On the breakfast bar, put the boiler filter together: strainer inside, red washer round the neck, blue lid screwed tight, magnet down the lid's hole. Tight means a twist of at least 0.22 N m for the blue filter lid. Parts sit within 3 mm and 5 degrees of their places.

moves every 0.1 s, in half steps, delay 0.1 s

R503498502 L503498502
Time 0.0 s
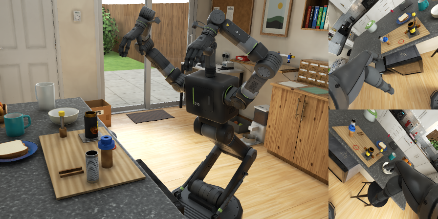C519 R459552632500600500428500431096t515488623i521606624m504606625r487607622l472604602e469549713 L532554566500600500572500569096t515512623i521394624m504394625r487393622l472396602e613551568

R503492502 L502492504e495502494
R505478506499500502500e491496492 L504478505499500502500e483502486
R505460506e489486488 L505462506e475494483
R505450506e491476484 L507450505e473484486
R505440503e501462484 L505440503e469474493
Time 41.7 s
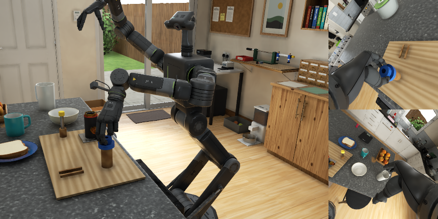C519 R405522645500600500408500460096t515488623i521606624m504606625r487607622l472604602e439527712 L447609494500600500526500596032t515477624i524430626m506431625r490460562l479460556e533569514

Lr500500497l500500498
L501486501
L501468501r500499497l500500498
L500446503
L501430504l500499498
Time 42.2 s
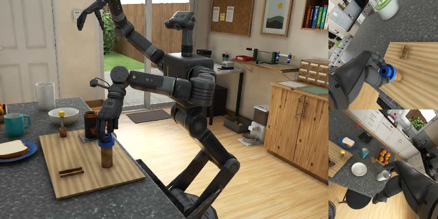C519 R405523645500600500408500460096t515488623i521606624m504606625r487607622l472604602e439527712 L447604493500600500526500596032t515478624i523431625m506431625r490459558l479460552e533567514

L501420504t502477494i499513497m500512496r499499499
L501416504t502474492i499514496m500513495e490466507
L498422507t502472491i498515496m500514495r499499499l500499499e481464509
L495432515499498499500r500499499e480468510
L484446539499496499500e464474514
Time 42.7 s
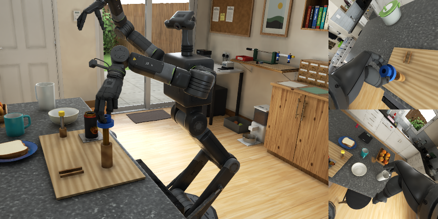C519 R405523645500600500408500460096t515488623i521606624m504606625r487607622l472604602e439527712 L447586495500600500526500597032t515477624i524431625m506431625r490458556l478459551e529560516

L471456567500492500500r500499499e457476518
L462470592500492500500e445476523
L457478604500492500500e439476528
L454484607500494500500e442464534
L454490607500494500500e440448544
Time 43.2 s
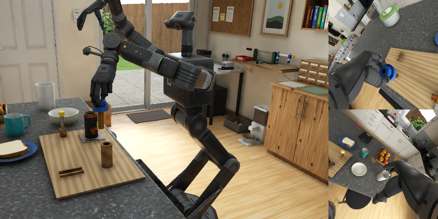C519 R404523645500600500408500460096t515488623i521606624m504606625r487607622l472604602e439526712 L438579513500600500520500598032t515477624i524431625m506431625r490457556l478459550e519555520

L454490607500492500500e445436553
L457492604500492500500e445432561
L457494604500492500500e444434570
L456494606500492500500e443440577
L457496601500492500500e444454578
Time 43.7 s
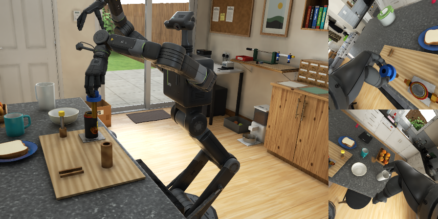C519 R405522645500600500408500460096t515488623i521606624m504606625r487607622l472604602e439526712 L425578542500600499513501599031t515477624i524431625m506431625r490457556l478459550e502537537

L460496590500494500500e450464576
L470500571501496501500e459480559
L482496546501496501500
L495498524
L500498508
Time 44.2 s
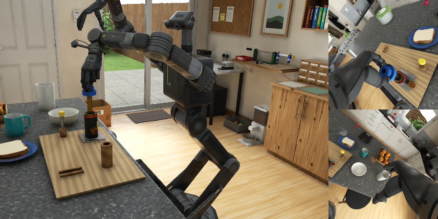C519 R404523645500600500408500460096t515488623i521606624m504606625r487607622l472604602e439526712 L418578557500600499509500600031t515477624i524431625m506431625r490457556l478459550e493532550

hold
hold
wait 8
L504498496
hold
hold
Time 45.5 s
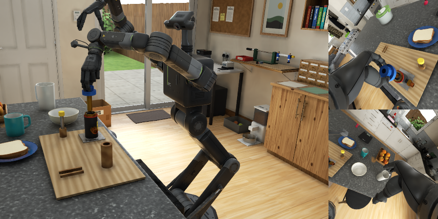C519 R404523645500600500408500460096t515488623i521606624m504606625r487607622l472604602e439526712 L418578557500600500509500600031t515477624i524431625m506431625r490457556l478459550e493533550

hold
hold
L503512500
L503530500
L504550499
L504562499
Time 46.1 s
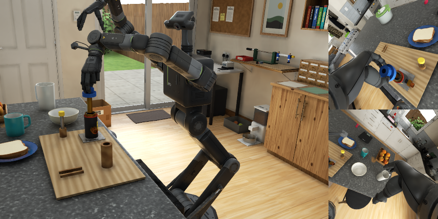C519 R404523645500600500408500460096t515488623i521606624m504606625r487607622l472604602e439526712 L418581557500600500509500600031t515477624i524431625m506431625r490457556l478459550e493534549

L504568499501500499500e494528487
L504564499e492524491
L506548500
L504532502
L503518500
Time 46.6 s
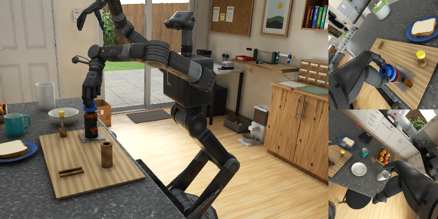C519 R404523645500600500408500460096t515488623i521606624m504606625r487607622l472604602e439526712 L419597557501600500509500600031t515477624i524431625m506431625r490457556l478459550e491540546

L503510500
L503506500
L503506500
L501506501
L501506501
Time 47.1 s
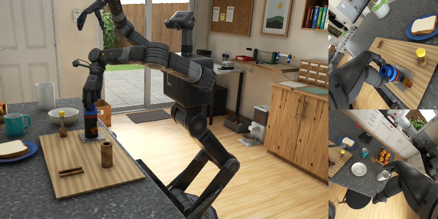C519 R405522645500600500408500460096t515488623i521606624m504606625r487607622l472604602e439526712 L419600557500600500509500600031t515477624i524431625m506431625r490457556l478459550e491541546

hold
Lt504473491m499515494
hold
hold
L503486500
L503464500
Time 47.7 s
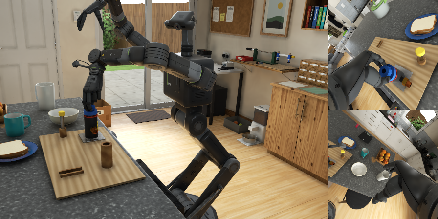C519 R404523645500600500408500460096t515488623i521606624m504606625r487607622l472604602e439527712 L419600557501600501509499600031t517478624i524431625m505432625r490457556l478459550e491542546

L503454500
L503454500t501472491m500513495
L506468500
L504482502
L501496501
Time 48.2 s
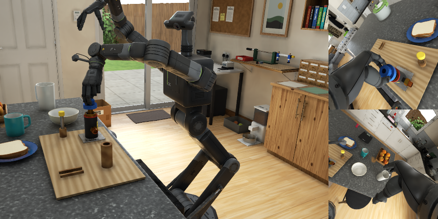C519 R405522645500600500408500460096t515488623i521606624m504606625r487607622l472604602e439526712 L419593557500600500509500600031t517477624i524431626m505432625r490457556l478459550e492539547

L500502500
L501506499t500472491
hold
hold
hold
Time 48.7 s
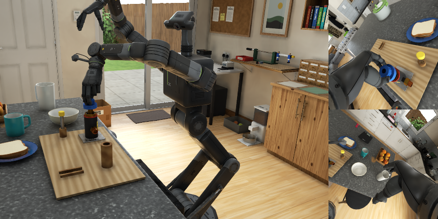C519 R404523645500600500408500460096t515488623i521606624m504606625r487607622l472604602e439526712 L419593557501600500509500600031t516477624i524431625m505432625r490457556l478459550e492539547

hold
hold
L500510500
L501522501499500501500e496506501
L501528501e496506501
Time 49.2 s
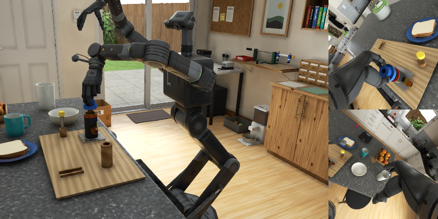C519 R404523645500600500408500460096t515488623i521606624m504606625r487607622l472604602e439526712 L419596557500600500509500600031t516477624i524431625m505432625r490457556l478459550e491540547

L501522501
L500516500499500501500
L503510500
L503506500
L504506499t500472492
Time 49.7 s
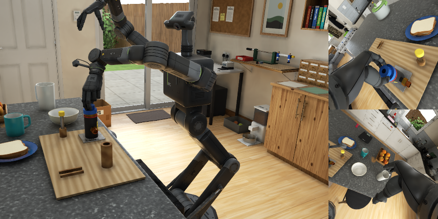C519 R404523645500600500408500460096t515488623i521606624m504606625r487607622l472604602e439526712 L418600557499600499509501600031t516477624i524431625m505432625r490457556l478459550e491541547

hold
L504506499
hold
hold
L504486499
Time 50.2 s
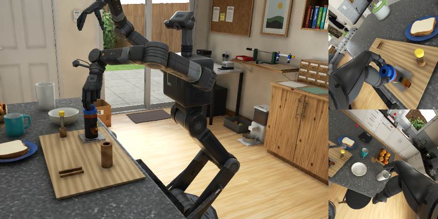C519 R404523645500600500408500460096t515488623i521606624m504606625r487607622l472604602e439526712 L418600557499600499509501600031t515478624i524431625m505432625r490457556l478459550e490541547

L504470499
L501460499
L503464500
L503478500
hold
